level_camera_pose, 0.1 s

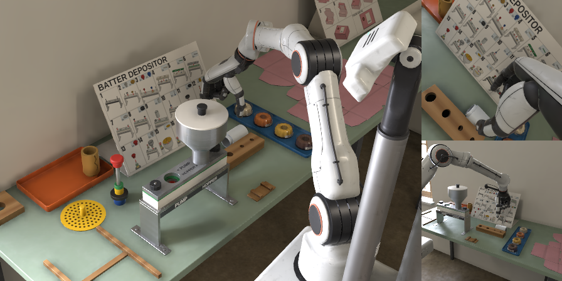R 79 1134 1689, 14 99 -8, -88 16 45, 54, tips 21 12 177, 21 113 178, 8 62 106, -14 57 94, -30 56 85. Base. Camera 1276, 2 60 80, 100 -3 0
R520784672514599492412516545054t500500500i500500500m500500500r500500500l500500500 B500500500

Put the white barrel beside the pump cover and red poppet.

R524789677521597486420525554044t500511500i500496500
